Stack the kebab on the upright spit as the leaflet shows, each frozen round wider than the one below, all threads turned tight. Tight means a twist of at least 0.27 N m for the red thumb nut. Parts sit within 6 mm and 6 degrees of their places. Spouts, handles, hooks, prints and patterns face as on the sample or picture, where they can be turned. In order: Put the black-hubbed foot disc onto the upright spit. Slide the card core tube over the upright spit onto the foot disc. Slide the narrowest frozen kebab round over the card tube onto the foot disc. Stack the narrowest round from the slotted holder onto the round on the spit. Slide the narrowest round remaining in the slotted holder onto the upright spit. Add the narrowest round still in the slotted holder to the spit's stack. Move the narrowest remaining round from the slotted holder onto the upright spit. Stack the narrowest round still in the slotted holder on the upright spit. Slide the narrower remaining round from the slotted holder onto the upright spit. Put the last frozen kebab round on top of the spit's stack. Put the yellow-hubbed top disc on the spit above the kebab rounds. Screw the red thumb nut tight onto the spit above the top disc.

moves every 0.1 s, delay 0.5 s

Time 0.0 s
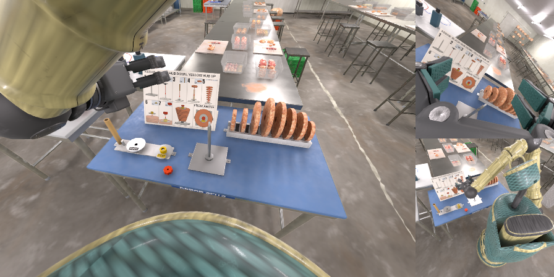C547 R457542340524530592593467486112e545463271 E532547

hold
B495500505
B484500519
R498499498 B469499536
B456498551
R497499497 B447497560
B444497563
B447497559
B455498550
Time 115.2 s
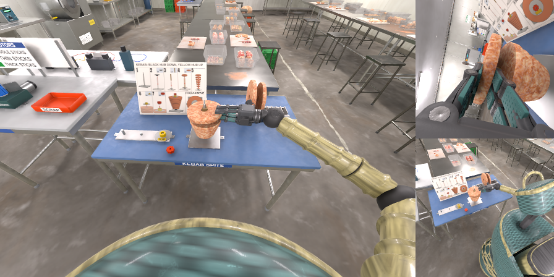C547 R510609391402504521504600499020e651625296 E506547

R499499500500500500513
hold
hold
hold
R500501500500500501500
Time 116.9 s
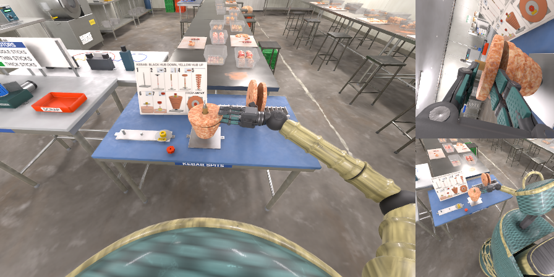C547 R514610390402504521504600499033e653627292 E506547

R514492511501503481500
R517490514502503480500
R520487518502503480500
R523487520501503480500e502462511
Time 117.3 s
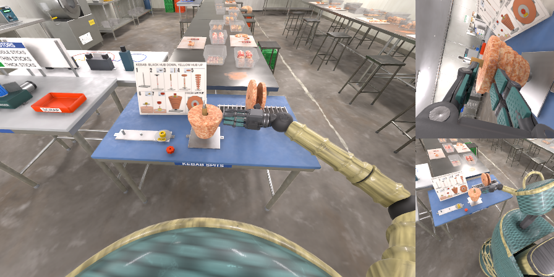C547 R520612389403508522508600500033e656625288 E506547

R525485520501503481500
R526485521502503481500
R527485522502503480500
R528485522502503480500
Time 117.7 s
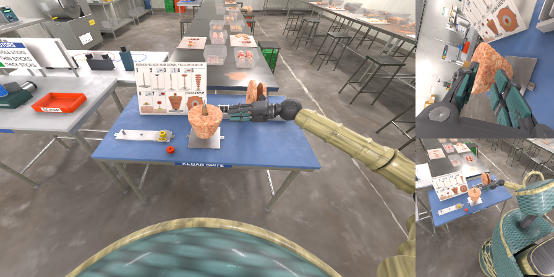C547 R526610393409531526533594501033e662605292 E506547

R529486521502503480500
R530487521502503480500
R529489521502503481500e493479512
R527490521503503481500
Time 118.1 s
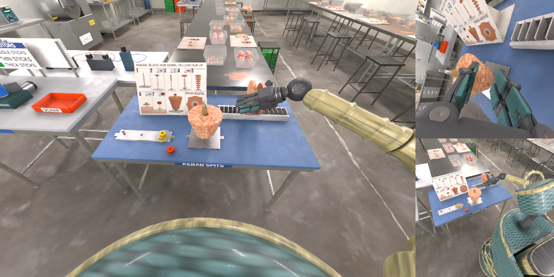C547 R537604402422555531558582502033e662590296 E506547

R525492520503503480500
R523492519502503480500
R520495518502503480500
R517498517502503480500
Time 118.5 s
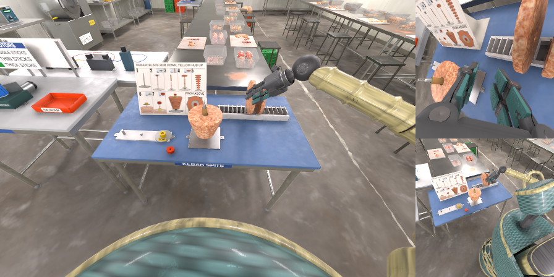C547 R550598412443573536579561501033e660577301 E506547

R513500515502503481500
R510501512502502482500e487488514
R506503508502501485500e489493512
R502504505502501489500
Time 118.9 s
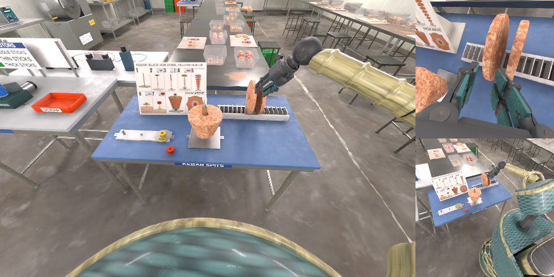C547 R562594421467585541593537499033e656568306 E506547

R499503502501501494500
hold
R499500500500500499500
hold
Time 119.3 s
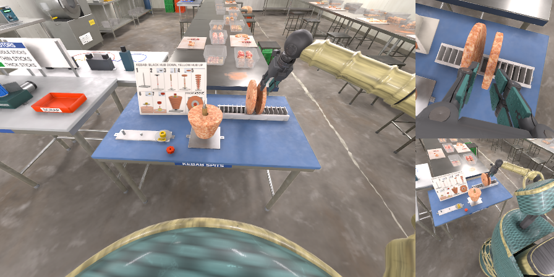C547 R569593427493589545599510495033e651561312 E506547

R499502501
R500508503
R500516507500499500500
R500522511
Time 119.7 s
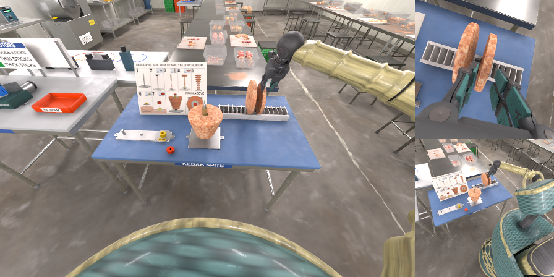C547 R570594429503588547600500494033e649560314 E506547

R500523512
R500518509
R500512506
R499506503
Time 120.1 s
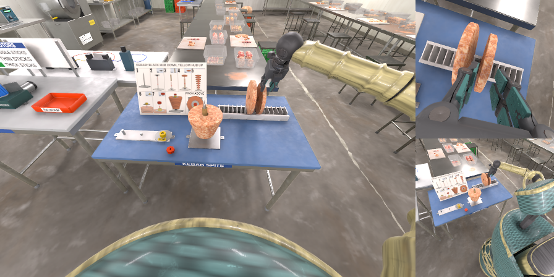C547 R570596429503588547600500494033e648560315 E506547

hold
hold
hold
hold
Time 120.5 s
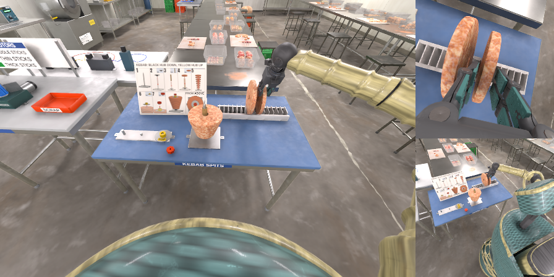C547 R570605434503589546600500495033e647564317 E506547

R500499500500500500467
hold
hold
hold
hold
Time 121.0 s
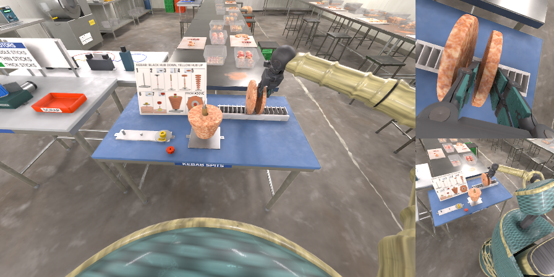C547 R570607435503588547600500495033e647564317 E506547

hold
hold
hold
R499498500
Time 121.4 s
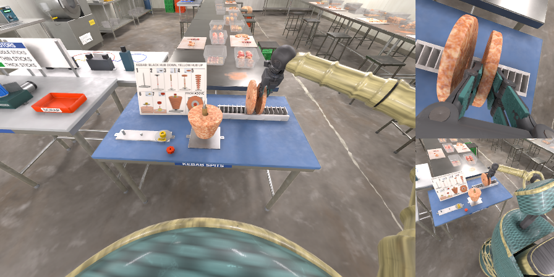C547 R570607435503588547600500495020e647564317 E506547

R499490500
R500481499500500501500e501496498
R503476493500500503500e506497493
R508476486498499506500
R515472476497498511500
R518468467496498516500
R518464461496498518500
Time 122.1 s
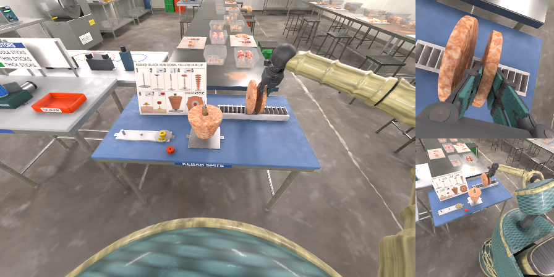C547 R570605435502589546600500495020e646563317 E506547

R514462460496498518500
R507463462497497518500
R500464464498497519500e519507470
R491468468498497520500e515511476
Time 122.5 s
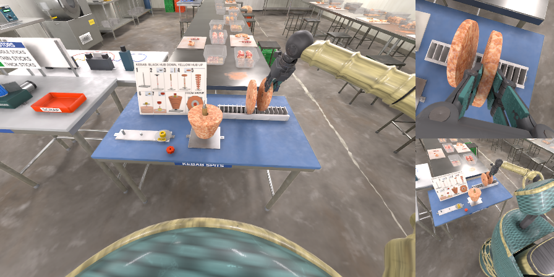C547 R574594427490590542599512497020e651562311 E506547

R482472472498497520500
R473476477498497519500
R465481481499497519500
R458488485499497520500
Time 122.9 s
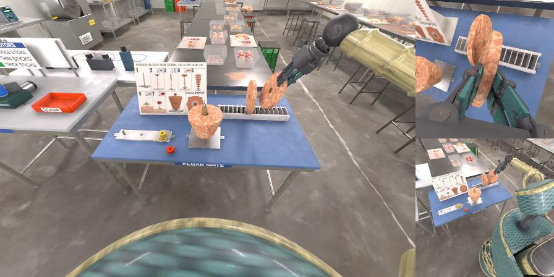C547 R579579411464587535592538499020e663563296 E506547

R453494487499497520500
R449500490499497520500e496521509
R445505492499497520500e493526513
R444511494498497520500
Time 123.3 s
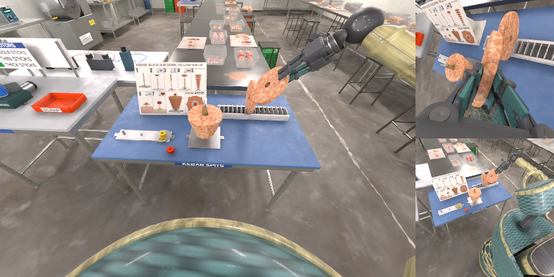C547 R571568400440574530578563501020e667566288 E506547

R445515495498498520500
R447519495499499520500
R448523495499499520500
R453526495498499520500
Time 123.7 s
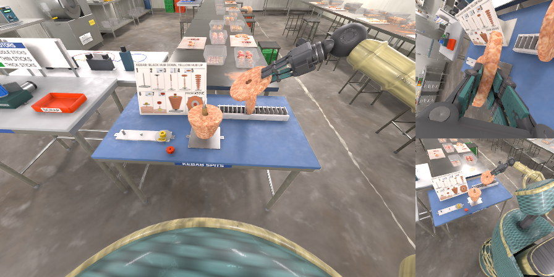C547 R551567395420554526557582503020e667573290 E506547

R459527495498499519500
R470526496499500516500e484552505
R481522497499501511500e487543500
R490513497499500506500e492526499
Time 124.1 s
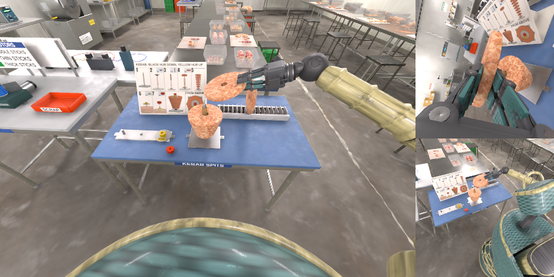C547 R528574393407530522531595502020e663584296 E506547

Re497512499
hold
R499498500
R499499500
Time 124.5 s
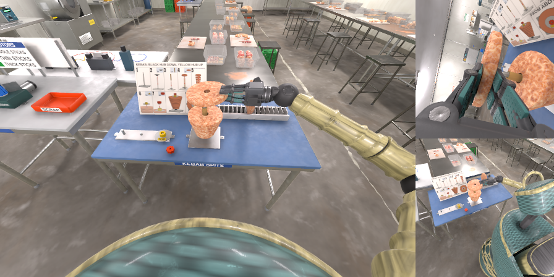C547 R513585391403508521508600500020e657604300 E506547

R498502500
R497505500
R497510500
R498515500
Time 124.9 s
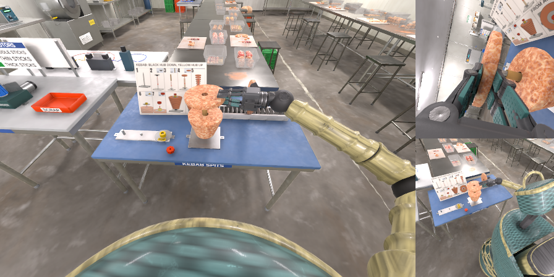C547 R511588391402506521505600499020e655610300 E506547

R500520500
R500521500501500502500
R500520499
R499517499500500502500
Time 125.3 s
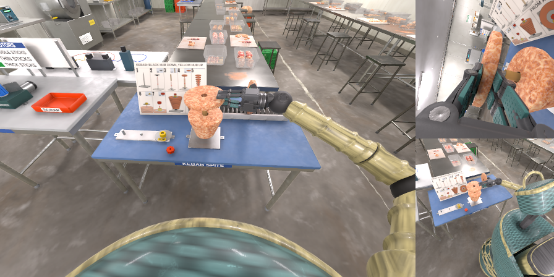C547 R510590391402506521505600499020e654611300 E506547

R499513500
R499510500
R500506499
R499501499
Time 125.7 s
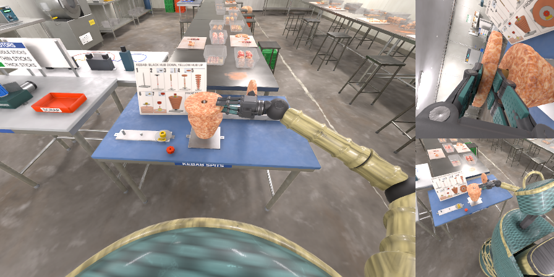C547 R510599391402505521505600499020e653616299 E506547

hold
R499498500
hold
hold
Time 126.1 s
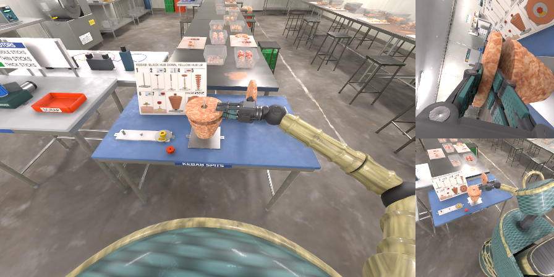C547 R510605391402504521504600499020e653621297 E506547

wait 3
R499498500500500500513
hold
R499499499
hold
hold
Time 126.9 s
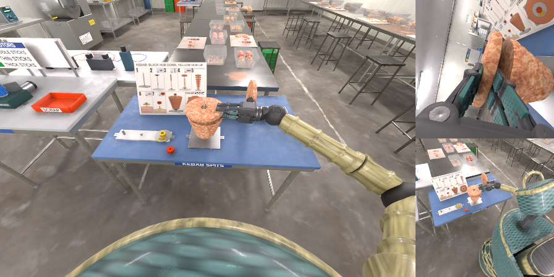C547 R510605391402505521504600499020e653621297 E506547

hold
R503500499
R509500498
R513500497
